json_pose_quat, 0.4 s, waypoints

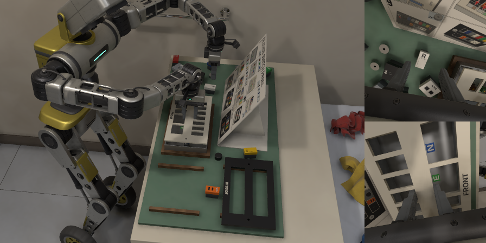R 428 111 81, 0 0 -100, -94 -34 0, 32. L 419 361 129, 0 0 -100, 34 -94 0, 55. Base. Camera 1015 -1145 1311, -33 66 -67, 89 45 1
{"right": {"position": [0.428, 0.111, 0.081], "rotation": [0.001, 0.819, -0.573, 0.003], "gripper": 0.032}, "left": {"position": [0.419, 0.361, 0.129], "rotation": [0.002, -0.985, -0.174, -0.001], "gripper": 0.055}, "base": [0.000, 0.000, 0.000]}

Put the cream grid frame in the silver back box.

{"right": {"position": [0.428, 0.111, 0.071], "rotation": [0.001, 0.820, -0.572, 0.001], "gripper": 0.000}}
